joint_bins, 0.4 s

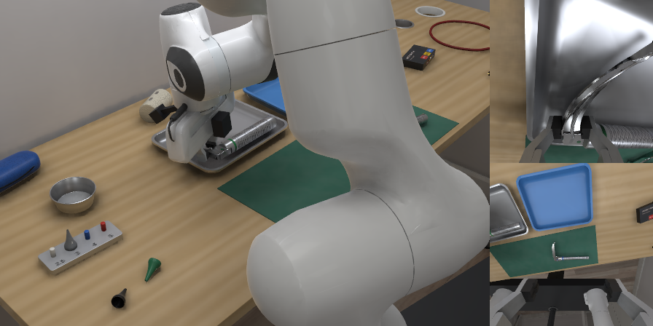R joints 14 8 5 105 -1 67 19, 627 -168 288, 0 0 -100, 0 -100 0, 80. L joints 6 27 9 121 6 34 38, 610 204 23, -6 -11 -99, 50 -87 7, 21. Camera -221 714 663, 67 -48 -57, -58 -82 1

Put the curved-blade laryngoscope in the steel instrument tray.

128 128 128 128 128 128 128 255 130 130 127 128 126 126 130 115
